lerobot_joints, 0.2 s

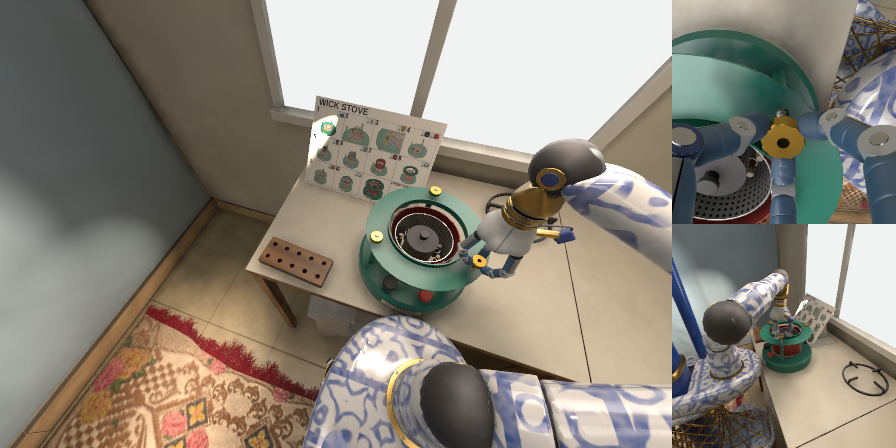R joints 82 61 121 127 -48 95 -104, 350 -37 1027, -4 -3 -100, -93 36 3, 22, tips 0 -19 146, 16 9 146, -17 9 146. Torso joints 498. Base. Camera 35 174 1513, 53 18 -83, 32 -95 -1
{"j1.pos": 82.1, "j2.pos": 60.6, "j3.pos": 120.8, "j4.pos": 127.2, "j5.pos": -48.2, "j6.pos": 95.4, "j7.pos": -104.1, "grip.pos": 16, "thumb_x.pos": 0.0, "thumb_y.pos": -19.5, "thumb_z.pos": 145.6, "index_x.pos": 16.4, "index_y.pos": 9.4, "index_z.pos": 145.8, "middle_x.pos": -16.8, "middle_y.pos": 9.2, "middle_z.pos": 145.7, "t1.pos": 497.8, "forward.pos": 0.0, "left.pos": 0.0, "turn_left.pos": 0.0}

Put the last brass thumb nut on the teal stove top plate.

{"j1.pos": 82.2, "j2.pos": 60.9, "j3.pos": 120.3, "j4.pos": 127.8, "j5.pos": -48.8, "j6.pos": 94.9, "j7.pos": -104.0, "grip.pos": 5, "thumb_x.pos": 0.0, "thumb_y.pos": -2.1, "thumb_z.pos": 136.8, "index_x.pos": -5.1, "index_y.pos": -2.5, "index_z.pos": 132.3, "middle_x.pos": 6.2, "middle_y.pos": -3.9, "middle_z.pos": 131.8, "t1.pos": 497.9, "forward.pos": 0.0, "left.pos": -0.1, "turn_left.pos": 0.0}
